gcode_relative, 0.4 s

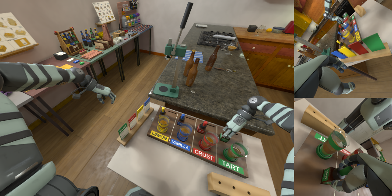R 496 -353 88, 0 0 -100, -73 68 0, 37, tips 12 15 105, 20 64 106, 5 64 105, -9 34 55. L 489 329 188, -1 0 -100, -35 94 0, 37, tips 13 -15 104, 20 -64 105, 5 -64 105, -9 -34 55. Base. Camera 135 18 640, 68 16 -71, 22 -98 0

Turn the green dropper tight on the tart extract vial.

T1 G91 G1 X-0.1 Y0.1 Z0.6 A0.0 B0.0 C41.8 S32.5
T1 M100 (thumb) 0.1 3.4 0.0
T1 M100 (index) 0.0 -4.1 0.0
T1 M100 (middle) 0.3 -4.1 0.0
T2 G91 G1 X-0.1 Y0.3 Z0.0 A0.0 B0.0 C0.0 S37.1
